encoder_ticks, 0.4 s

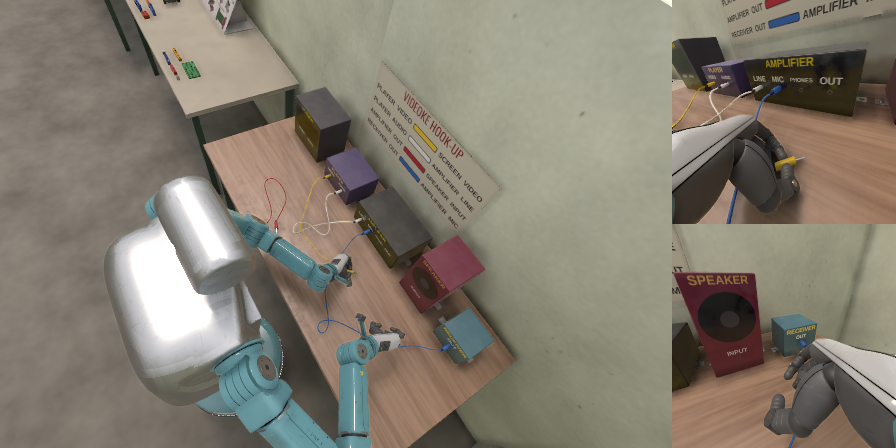R joints 42 70 -62 129 9 -62 133, 493 -279 116, 45 46 -77, 71 -71 0, 15, tips 18 26 106, 17 68 108, 7 44 74. L joints 44 -1 -70 76 -14 -85 130, 535 -37 -4, 41 -34 -85, -63 -77 0, 0, tips 18 -35 106, 19 -55 107, 6 -44 64. Torso joints 290. Base. Camera 104 -338 1196, 35 37 -86, 85 -52 13
2526,2848,1344,3517,2149,1346,3562,15,18,26,106,17,68,108,7,44,74,2551,2032,1249,2916,1890,1078,3528,0,18,-35,106,19,-55,107,6,-44,64,290,0,0,2048

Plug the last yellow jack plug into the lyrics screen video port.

2526,2848,1344,3517,2150,1345,3562,15,18,26,106,17,68,108,6,44,73,2552,2036,1251,2924,1893,1074,3524,0,18,-40,103,20,-50,104,6,-45,63,290,0,0,2048
